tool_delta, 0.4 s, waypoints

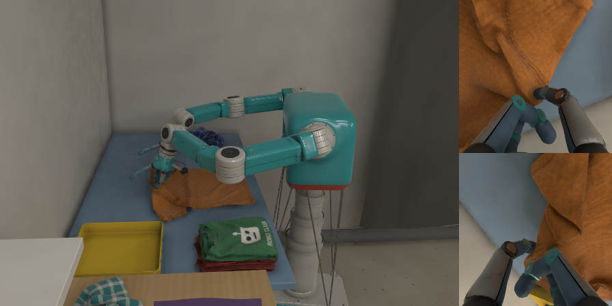R -265 699 1551, -46 87 -17, 51 10 -85, 0, tips 0 -5 121, -17 0 79, 0 8 123, -98 0 106. L -244 702 1354, -30 95 -4, 33 7 -94, 2, tips 0 6 122, -17 0 79, 0 -10 123, -98 0 106. Base. Camera 786, 2 38 92, 100 -4 0

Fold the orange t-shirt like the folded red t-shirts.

R500500499t500506496i500500501m500492496r500500500 L500500499500500500498t500494496i500500500m500509496r500500500 B514500500
